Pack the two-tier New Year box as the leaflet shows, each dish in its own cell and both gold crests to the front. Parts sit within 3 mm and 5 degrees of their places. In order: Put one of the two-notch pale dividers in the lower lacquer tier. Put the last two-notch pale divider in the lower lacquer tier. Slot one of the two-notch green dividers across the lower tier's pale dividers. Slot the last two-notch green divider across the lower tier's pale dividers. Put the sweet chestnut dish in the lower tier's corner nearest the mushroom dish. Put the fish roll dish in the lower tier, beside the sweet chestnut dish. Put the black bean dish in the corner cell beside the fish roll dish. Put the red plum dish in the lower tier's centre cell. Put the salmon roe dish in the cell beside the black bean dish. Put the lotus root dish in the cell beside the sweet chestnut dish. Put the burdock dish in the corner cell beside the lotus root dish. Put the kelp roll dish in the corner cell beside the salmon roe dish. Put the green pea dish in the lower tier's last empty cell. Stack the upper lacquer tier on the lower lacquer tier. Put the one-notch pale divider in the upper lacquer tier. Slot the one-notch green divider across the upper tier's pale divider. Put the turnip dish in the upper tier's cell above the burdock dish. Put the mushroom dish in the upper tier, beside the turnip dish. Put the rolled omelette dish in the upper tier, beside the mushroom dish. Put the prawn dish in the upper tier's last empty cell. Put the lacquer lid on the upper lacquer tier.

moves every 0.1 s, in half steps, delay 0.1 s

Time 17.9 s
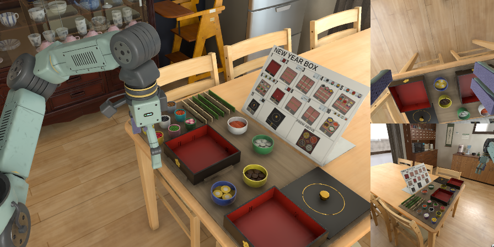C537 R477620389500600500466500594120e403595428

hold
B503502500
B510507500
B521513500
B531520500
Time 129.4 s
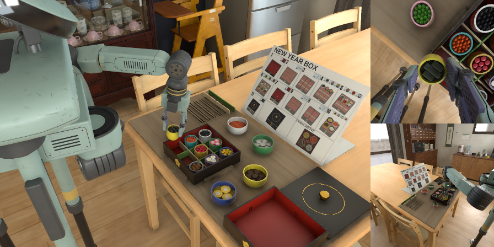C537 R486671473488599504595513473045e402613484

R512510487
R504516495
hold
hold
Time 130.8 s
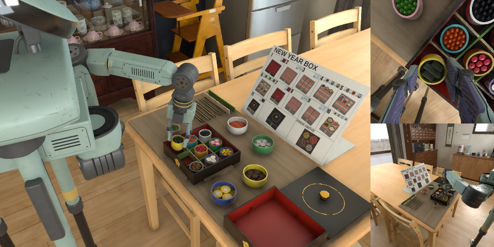C537 R488681470487599504595514473045e408614487

R500532500
R500522500
R500510500
R498504499
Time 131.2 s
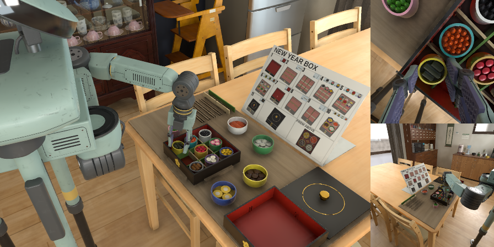C537 R488687470487599504595514473045e409617488

hold
hold
hold
R500502500499500502510
R500502500499500502504
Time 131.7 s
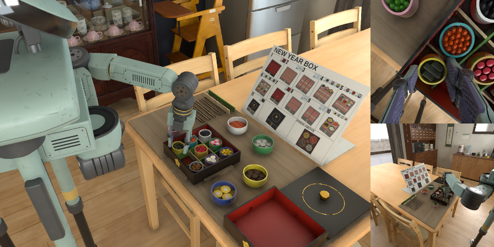C537 R488687470487599504595514473045e409617488

R500500500500500500500
hold
R502498501502500507500
R504492501505500516500
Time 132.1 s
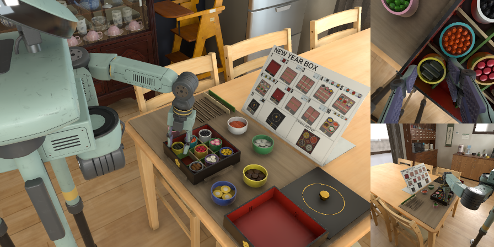C537 R488687470486599504595514473049e410616488

R506490499506500519500
hold
R500498500500500503483
hold
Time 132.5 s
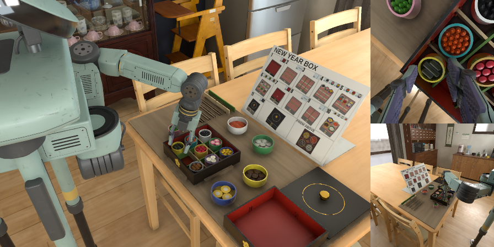C537 R489686470477597507593524474049e417613489

hold
hold
hold
hold
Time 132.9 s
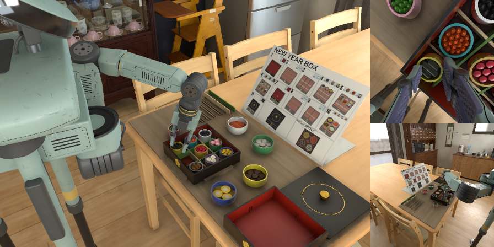C537 R489685470477597507593524474032e417613489

R500494500
R500484500
R499470502500500500529
R499458504500502500500e492490494
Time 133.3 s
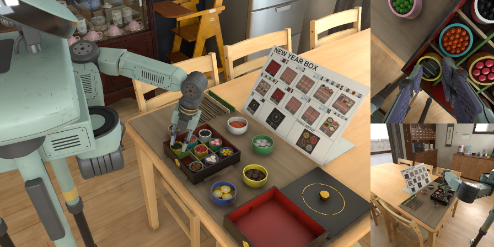C537 R489684470477597507593524474032e417612489

R496462515497510498500
R494482535492524494500
R489496562488542489500
R484500585485558484500
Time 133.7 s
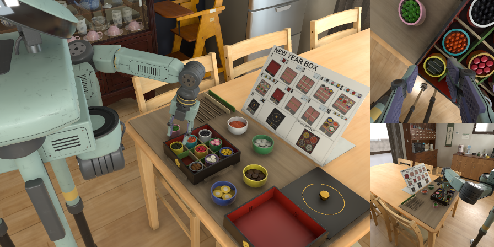C537 R488677473480598506591521465053e412613488

R481500596484566481500
R481500593490566480500
R485502574495552484500
R491504548498534489500
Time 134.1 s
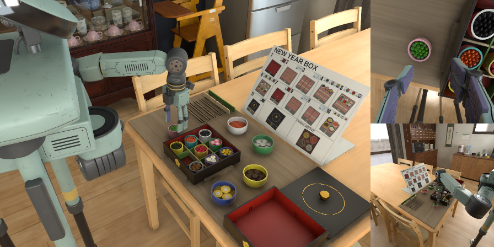C537 R485677492494600501569505427061e398625485

R495508526499520494500
R498514509
R499514502
hold
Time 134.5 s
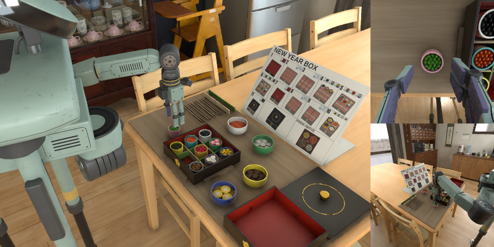C537 R483679499500600500555500417061e395630484

hold
hold
R501502498
R501508498
R500520500
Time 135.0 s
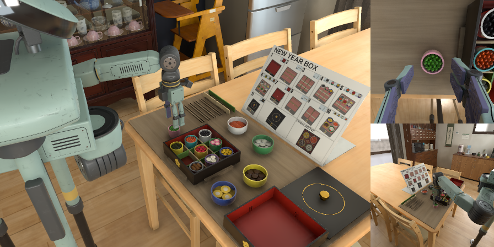C537 R483680499500600500555500417061e395630484

R500530500
R500534500
R500534500
R499524502
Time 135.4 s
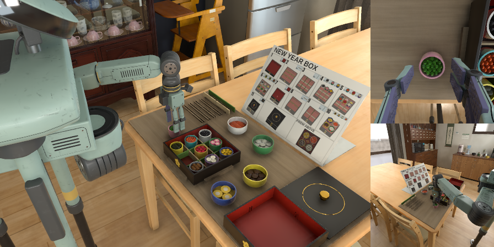C537 R483685499500600500555500417061e395633484

R500512500498500499479
R500506500
R500504500500500500500
hold
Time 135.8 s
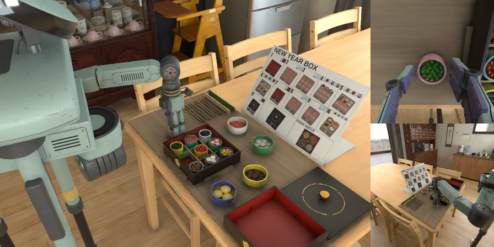C537 R483689499500600500555500417056e394635484

hold
hold
hold
R500500500500500500492
hold
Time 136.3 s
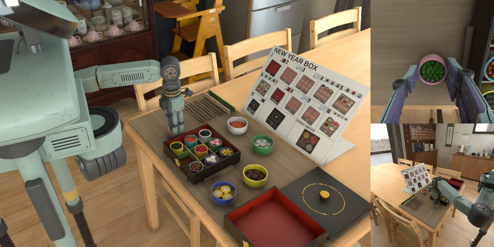C537 R483689499500600500555500417045e394635484

hold
R500490500
R500476500
R501448498
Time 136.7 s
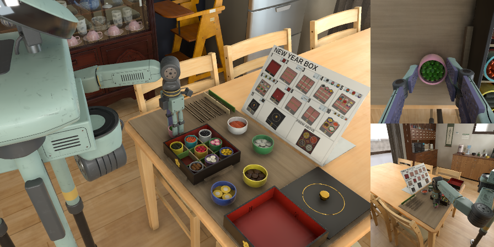C537 R483688499500600500555500417045e394634484

R503426492
R505428476
R512446457
R521472428e515482506
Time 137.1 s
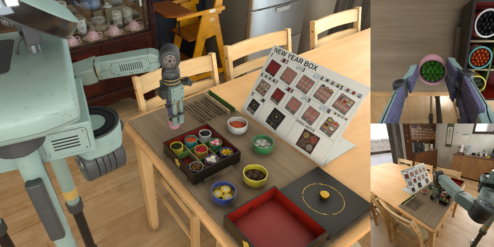C537 R484674496500600500555500417045e396626484

R527490403e522490511
R531498391
R531500388
R529500394
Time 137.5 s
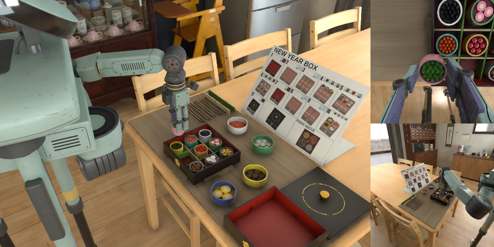C537 R489672478500600501555501417045e400624485

R525502409498502499500
R518504436
R511506461
R505510484
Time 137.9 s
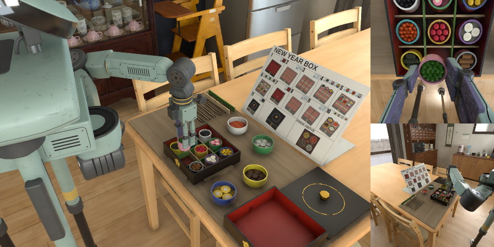C537 R494672460500600501555501416045e409619488

R502514494
hold
hold
hold
